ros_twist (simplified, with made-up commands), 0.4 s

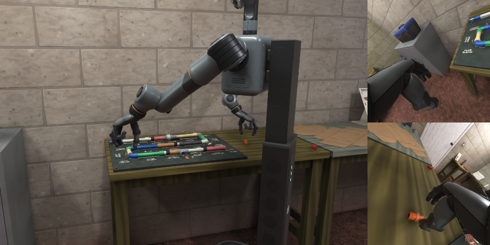R 133 -330 77, -3 -1 -100, -99 -11 3, 52, tips 17 13 124, 27 81 125, 6 81 124, -13 40 66. L 385 456 185, 0 1 -100, -99 -14 0, 56, tips 16 -11 123, 27 -83 124, 6 -83 124, -13 -40 67. Base. Camera -360 1380 543, 46 -86 -23, -88 -47 0

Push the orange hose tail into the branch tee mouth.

right_twist: {linear: {x: 0.001, y: 0.005, z: -0.003}, angular: {x: 0.02, y: -0.05, z: 0.66}}
right_gripper: {position: 0.052}
right_thumb: {thumb_x: 0.000, thumb_y: 0.000, thumb_z: 0.000}
right_index: {index_x: 0.000, index_y: 0.000, index_z: 0.000}
right_middle: {middle_x: 0.000, middle_y: 0.000, middle_z: 0.000}
right_ring: {ring_x: 0.000, ring_y: 0.000, ring_z: 0.000}
left_twist: {linear: {x: 0.000, y: 0.000, z: 0.000}, angular: {x: 0.00, y: 0.00, z: 0.00}}
left_gripper: {position: 0.056}
left_thumb: {thumb_x: 0.000, thumb_y: 0.000, thumb_z: 0.000}
left_index: {index_x: 0.000, index_y: 0.000, index_z: 0.000}
left_middle: {middle_x: 0.000, middle_y: 0.000, middle_z: 0.000}
left_ring: {ring_x: 0.000, ring_y: 0.000, ring_z: 0.000}
cmd_vel: {linear: {x: 0.000, y: 0.000}, angular: {z: 0.000}}
